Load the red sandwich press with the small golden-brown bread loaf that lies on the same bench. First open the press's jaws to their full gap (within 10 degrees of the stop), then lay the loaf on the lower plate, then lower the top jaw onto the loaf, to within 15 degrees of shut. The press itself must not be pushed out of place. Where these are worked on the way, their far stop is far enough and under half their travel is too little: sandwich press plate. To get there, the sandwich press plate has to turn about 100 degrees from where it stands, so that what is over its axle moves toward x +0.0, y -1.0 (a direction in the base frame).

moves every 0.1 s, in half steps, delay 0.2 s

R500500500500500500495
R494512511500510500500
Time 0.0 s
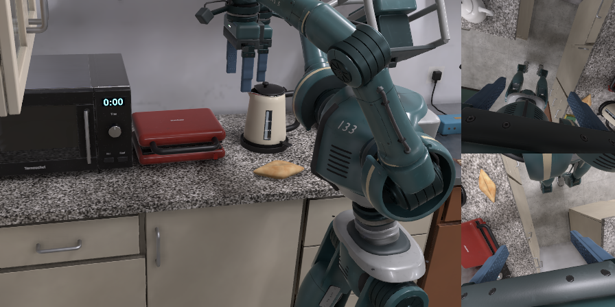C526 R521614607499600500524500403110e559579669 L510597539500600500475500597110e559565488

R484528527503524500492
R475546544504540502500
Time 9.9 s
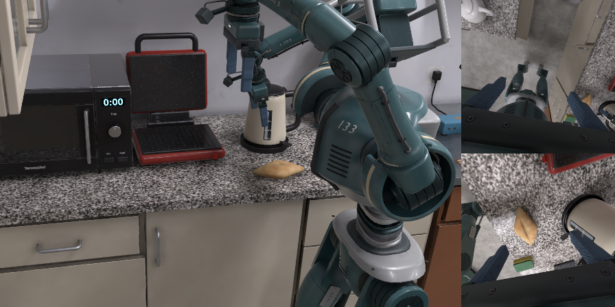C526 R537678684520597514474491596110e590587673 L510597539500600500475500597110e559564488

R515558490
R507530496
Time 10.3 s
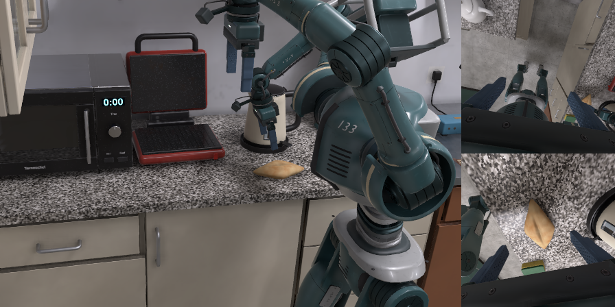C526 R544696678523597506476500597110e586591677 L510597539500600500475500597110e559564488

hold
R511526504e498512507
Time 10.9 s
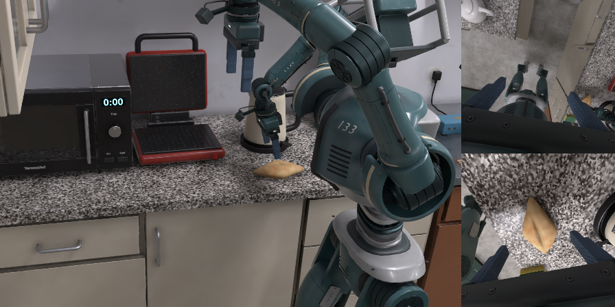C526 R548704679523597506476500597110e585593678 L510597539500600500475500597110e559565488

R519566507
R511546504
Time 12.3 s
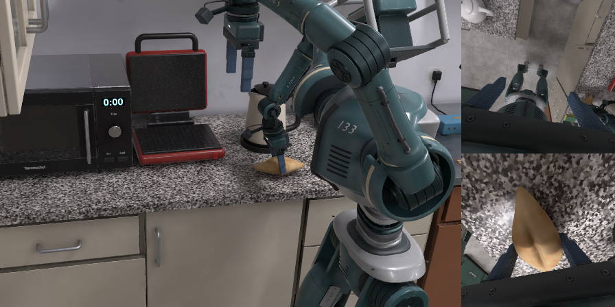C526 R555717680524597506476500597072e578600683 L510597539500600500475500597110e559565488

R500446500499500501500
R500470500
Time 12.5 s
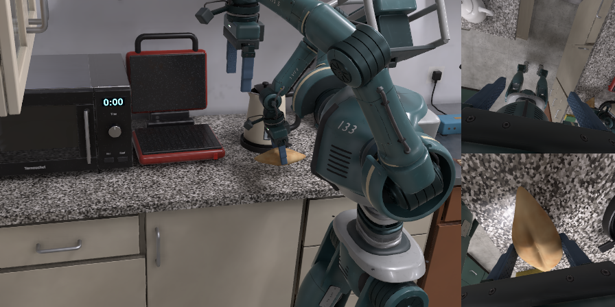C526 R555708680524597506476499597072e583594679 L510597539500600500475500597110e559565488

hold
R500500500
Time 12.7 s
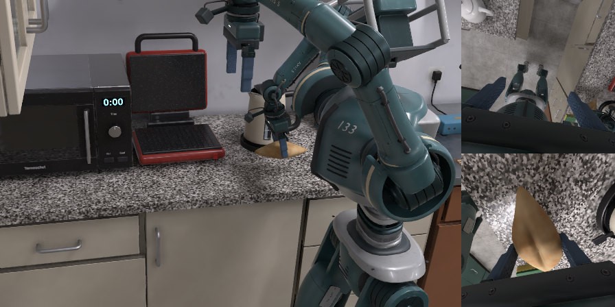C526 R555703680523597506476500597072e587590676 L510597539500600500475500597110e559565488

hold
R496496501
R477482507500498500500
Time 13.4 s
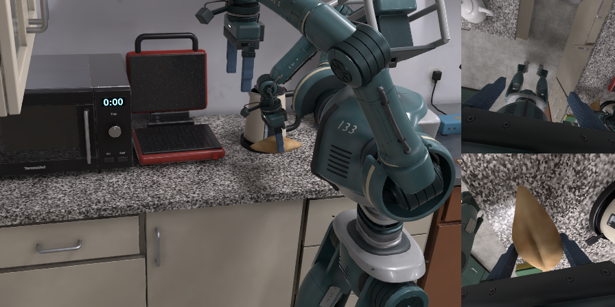C526 R548698683523597507473500596072e585591677 L510597539500600500475500597110e559565488

R381484538500488500500
R380494539500486500500
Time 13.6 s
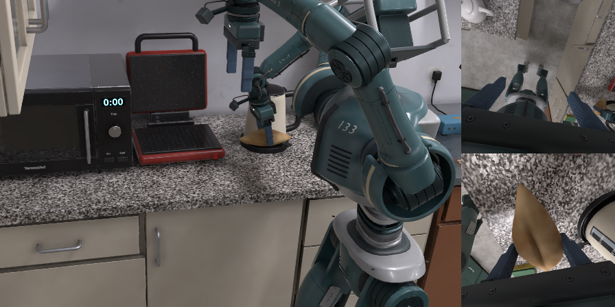C526 R539695686523597507470500595072e583593678 L510597539500600500475500597110e559565488

R380498539499486501500
R383500540500486500500
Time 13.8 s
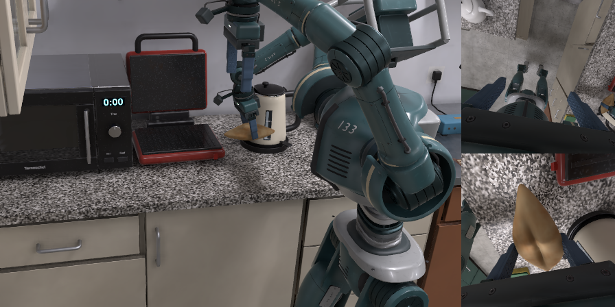C526 R522693691523597509465500593072e571602684 L510597539500600500475500597110e559565488

R381500541501484501500
R380500542501484501500
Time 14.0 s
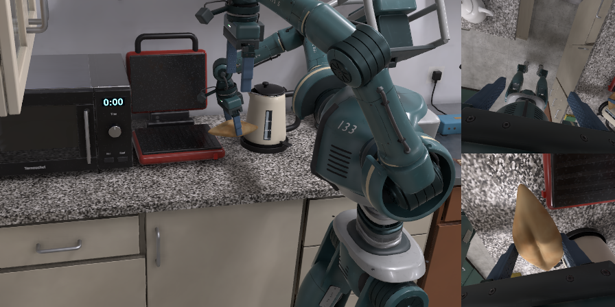C526 R512693695522597509461501592072e567605685 L510597539500600500475500597110e559565488

R383502542501488501500
R393514539501490501500
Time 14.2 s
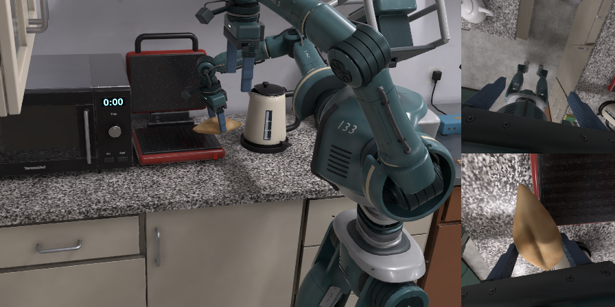C526 R499692699522597510456501590072e558615687 L510597539500600500475500597110e559565488

R403524535501492501500e393598445
R421536525503494500500e402554437
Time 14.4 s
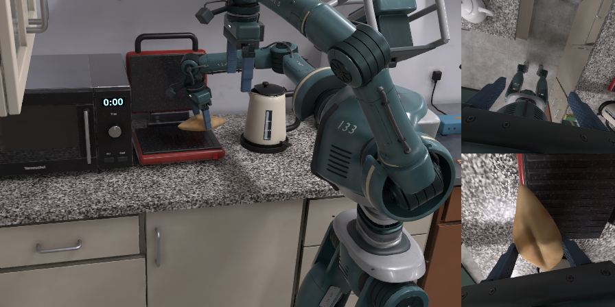C526 R483693705521597511451501587072e542638683 L510597539500600500475500597110e559565488

R441550518
R465556512
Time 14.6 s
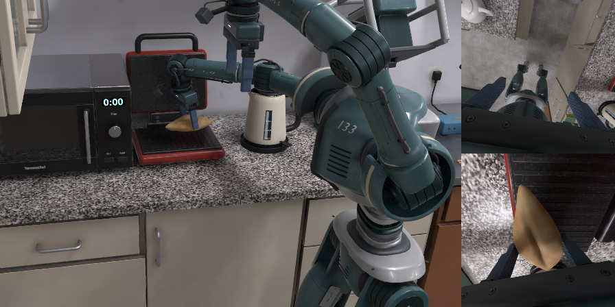C526 R473696708521597510449502586072e530644676 L510597540500600500475500597110e559564488

R484544509
R493528507504498502532
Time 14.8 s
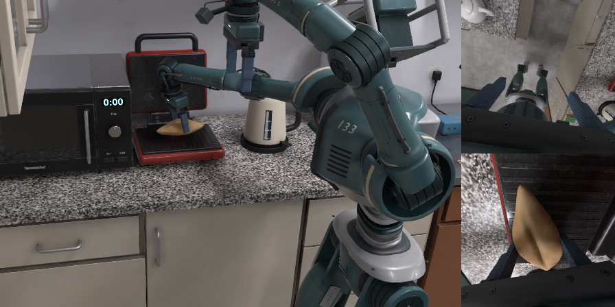C526 R469701709522597511448502586072e526646673 L510597539500600500475500597110e559564488

R498510504
hold
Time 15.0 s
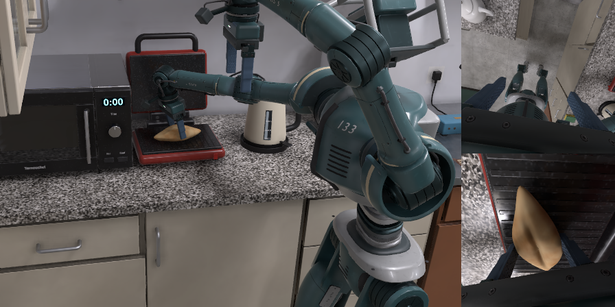C526 R467706710521597511448501585072e522648670 L510597539500600500475500597110e559564488

hold
hold
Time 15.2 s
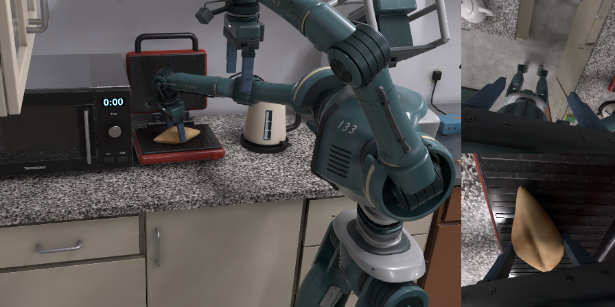C526 R467708710521597512447501585083e522648670 L510597539500600500475500597110e559564488

R500500500
hold
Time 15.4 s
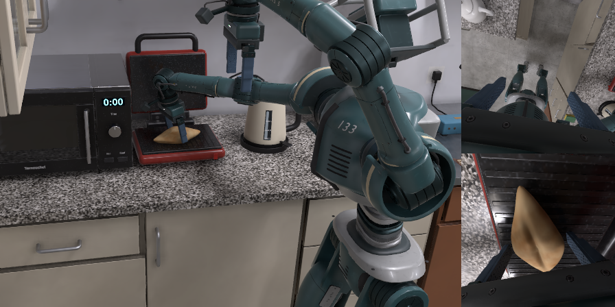C526 R467708710521597513447500585101e522648670 L510597539500600500475500597110e559565488

hold
R495474497
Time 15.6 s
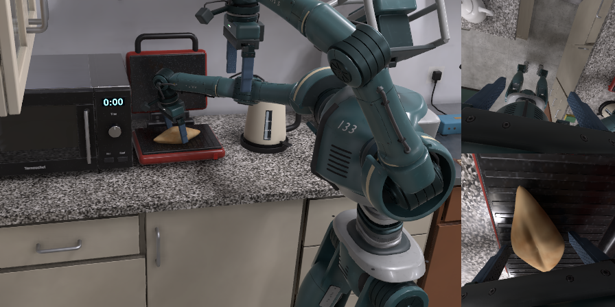C526 R467708710521597513447500585104e523648670 L510597539500600500475500597110e559565488

R488442495501500501500
R485412498508500506497
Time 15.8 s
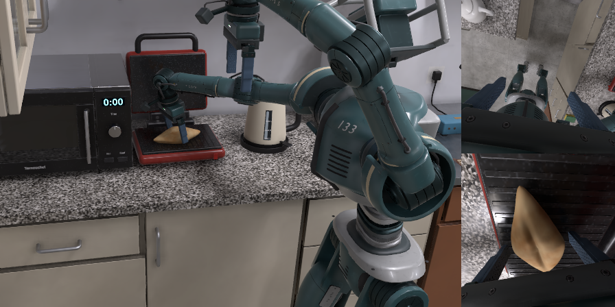C526 R467707710521597513447500585104e523648670 L510597539500600500475500597110e559565488

R486392505515500511500
R496384525524500518500
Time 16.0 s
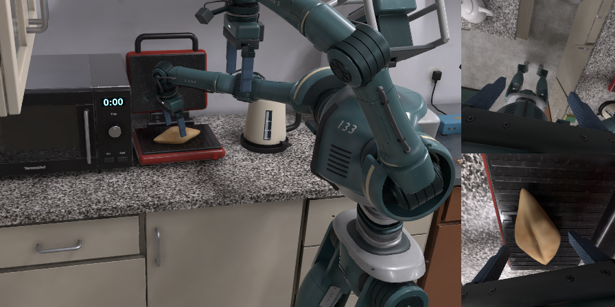C526 R465699710520597514448498585104e522646670 L510597539500600500475500597110e559565488

R507384544534502526500
R516386558540502534500
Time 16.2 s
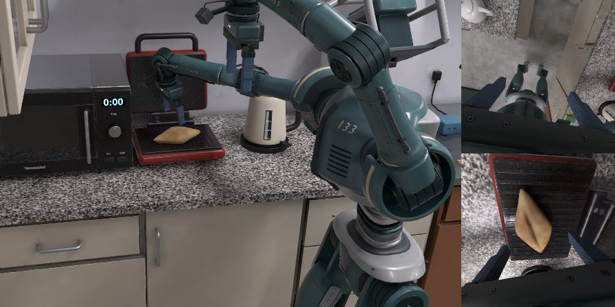C526 R464687711514597521448489585104e525642673 L510597539500600500475500597110e559565488

R517386562543500537500
R516384563543498539462
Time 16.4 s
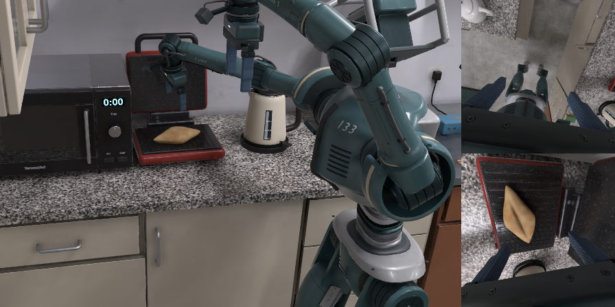C526 R465674716504594535451471582102e532638678 L510597539500600500475500597110e559565488

R513386563541498541460
R511390570541498541460
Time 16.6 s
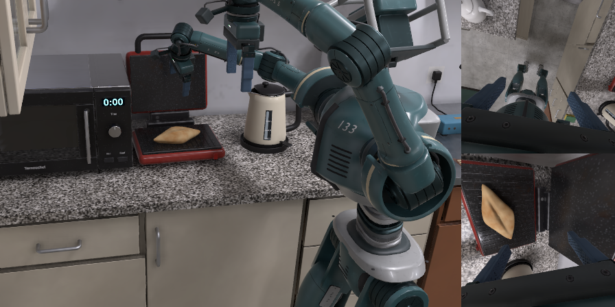C526 R467660723490586550456451575097e542633684 L510597539500600500475500597110e559565488

R505396581540498542463
R496414595534496539500
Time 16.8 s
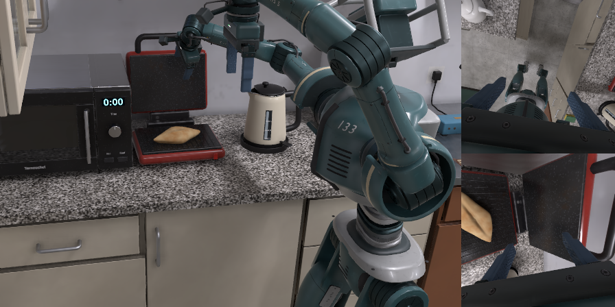C526 R468648730477574563464433565079e551626687 L510597539500600500475500597110e559565488

R490436600529496533500
R486464590523498525500
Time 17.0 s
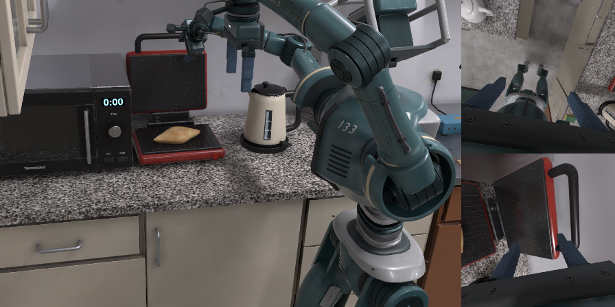C526 R469637740465559572475420554061e559621688 L510597539500600500475500597110e559565488

R485488564515498516500
R489500533
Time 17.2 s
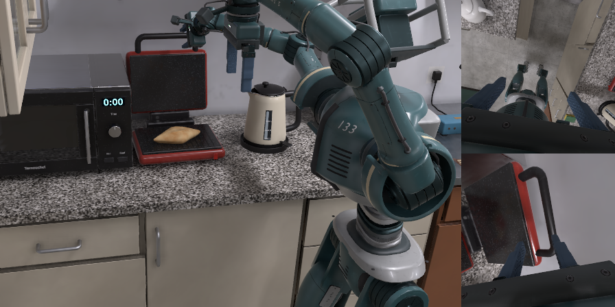C526 R467630750458547577484412545046e561620688 L510597539500600500475500597110e559565488

R496502511503500503500
hold
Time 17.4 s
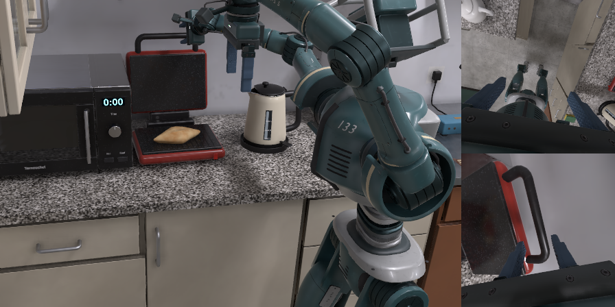C526 R466630756455542579488410541046e560620688 L510597539500600500475500597110e559565488

R500502500
R497504503
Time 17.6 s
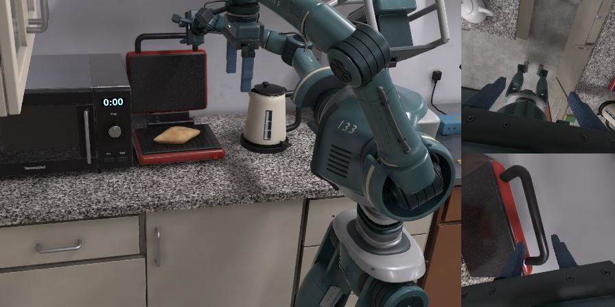C526 R466630757455541579488409540046e560620688 L510597539500600500475500597110e559565488

R486514523
R473522545
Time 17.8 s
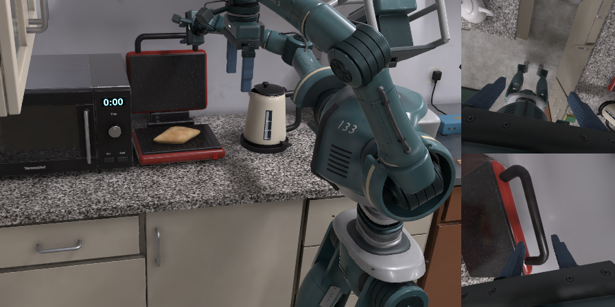C526 R466630757455541579488409540046e560620688 L510597539500600500475500597110e559565488

R462532557
R462532560
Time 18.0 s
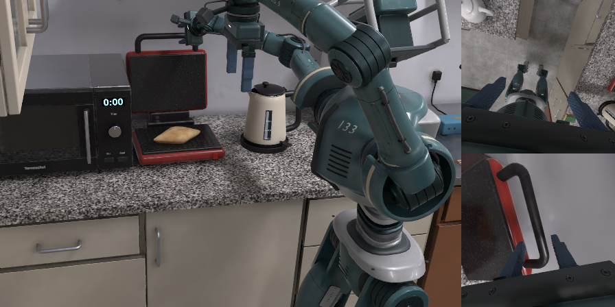C526 R463632762455541579488409541046e554624687 L510597539500600500475500597110e559565488

R473526545
R483518526500500500473
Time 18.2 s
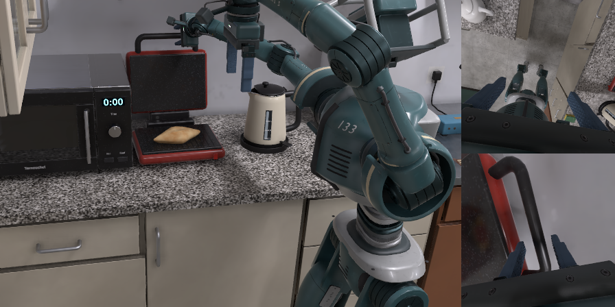C526 R460635767455541579488409541046e549628686 L510597539500600500475500597110e559565488

R492508512
R496502504
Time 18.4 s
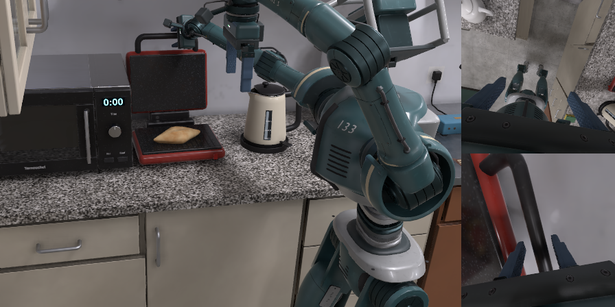C526 R457637772455542579488409541046e540632683 L510597539500600500475500597110e559565488

hold
hold
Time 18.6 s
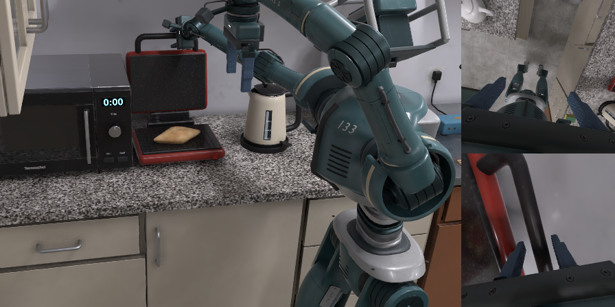C526 R456638772455541579488409541046e536633681 L510597539500600500475500597110e559565488

hold
hold
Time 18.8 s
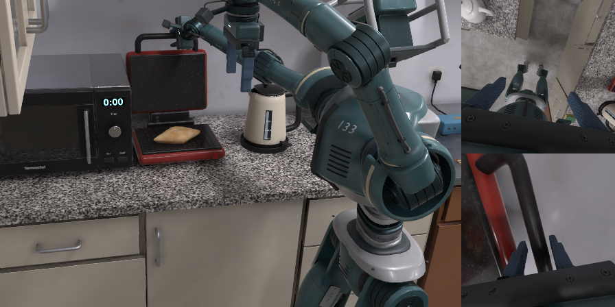C526 R456638773455541579488409541035e536633681 L510597539500600500475500597110e559565488

hold
R499508501
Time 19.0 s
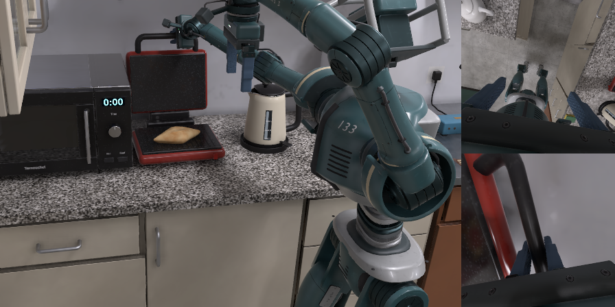C526 R456637772455541579488409540022e536633681 L510597539500600500475500597110e559564488

hold
hold
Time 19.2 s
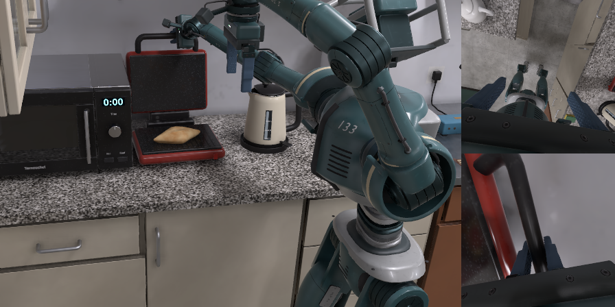C526 R456637772455541579488409540022e536633681 L510597539500600500475500597110e559565488

R505504485496500498500
R512500462493502498500
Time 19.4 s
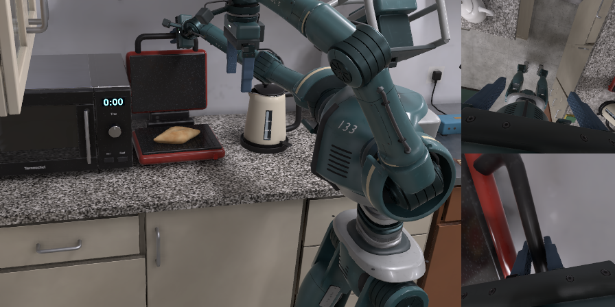C526 R456637772455541579488409540022e536633681 L510597539500600500475500597110e559565488

R519498440489504496500
R525500422486504493500
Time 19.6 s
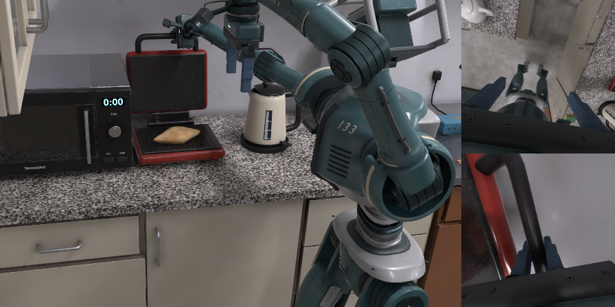C526 R457637770455542579487410541022e538633682 L510597539500600500475500597110e559565488

R528504408483504493500
R533512399483504493500e567456513
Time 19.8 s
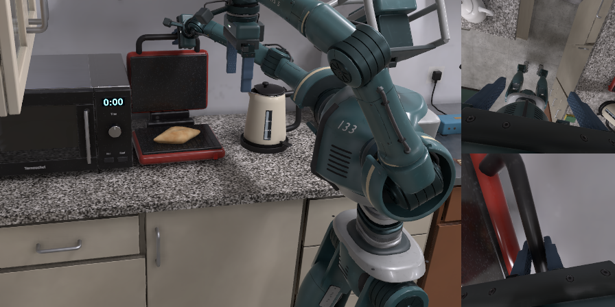C526 R459636763457546578486412545022e545630685 L510597539500600500475500597110e559565488

R535522394482504492500
R533530396479504492500
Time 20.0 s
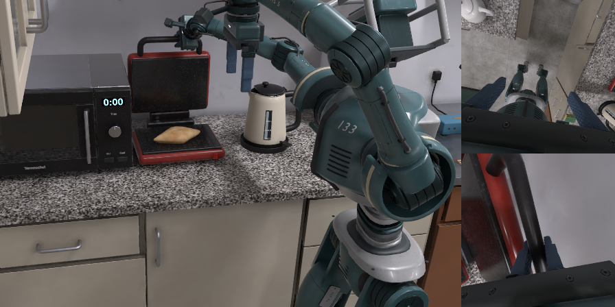C526 R463637749460552575484415551022e556623687 L510597539500600500475500597110e559565488

R533538401482504492500
R533542401482504492500
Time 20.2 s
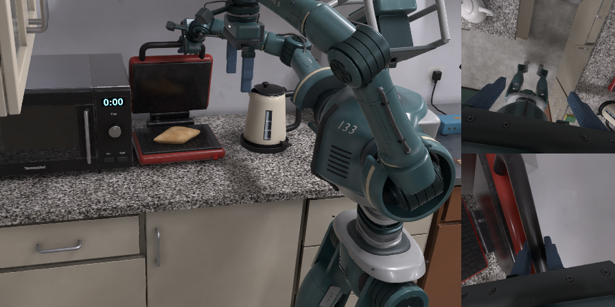C526 R466639741462557573483418555022e559621688 L510597539500600500475500597110e559565488

R531550406482506492500
R531556408482504492500
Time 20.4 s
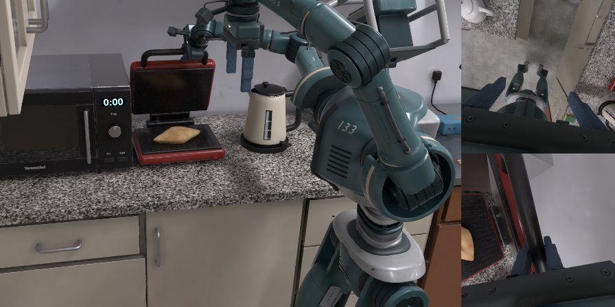C526 R469643730465562570481422560022e562618688 L510597539500600500475500597110e559565488

R529562413482504492500
R529568415482504492500
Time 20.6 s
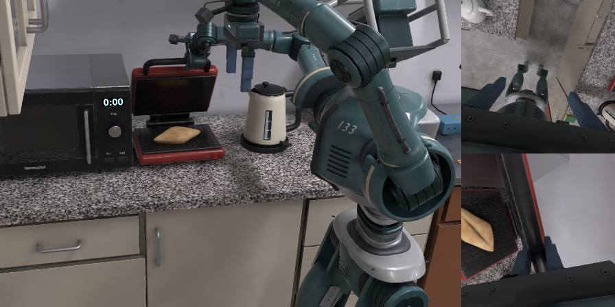C526 R472649719468567567480427565022e564617688 L510597539500600500475500597110e559565488

R528574420481504490500e499508501
R526580426481504490500e494514502
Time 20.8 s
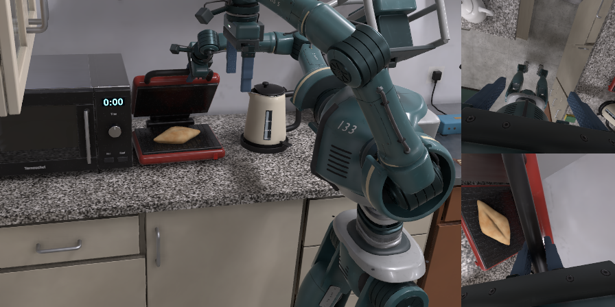C526 R475656710471572563479431569022e565616688 L510597539500600500475500597110e559565488

R524584433482504492500
R521590439482504492500
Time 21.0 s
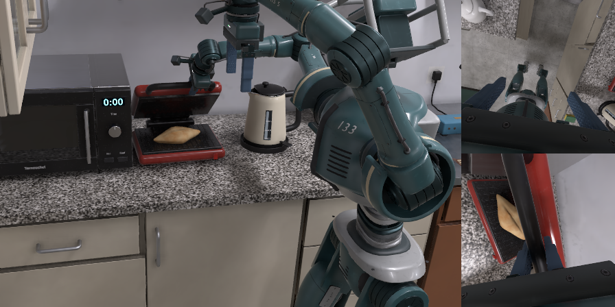C526 R478664701474577558477437574022e565617688 L510597539500600500475500597110e559565488

R519594446484504490500
R516594454484504490500
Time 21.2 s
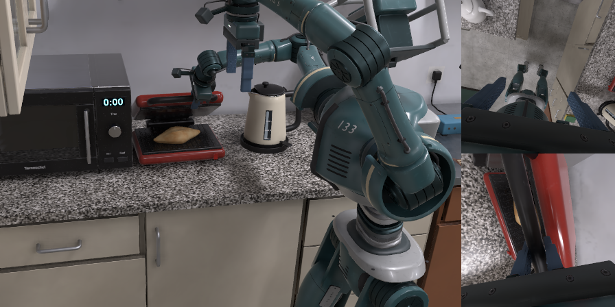C526 R481677692478583552476444579022e563619688 L510597539500600500475500597110e559565488

R512586465483504493500
R509570476488504495500
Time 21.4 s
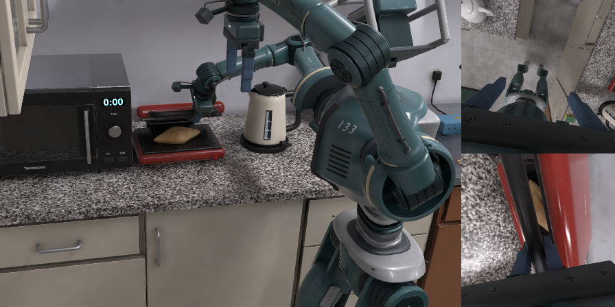C526 R482685688481585549475448581022e561620688 L510597539500600500475500597110e559565488

R505552485492502497500
R502534490493502498500
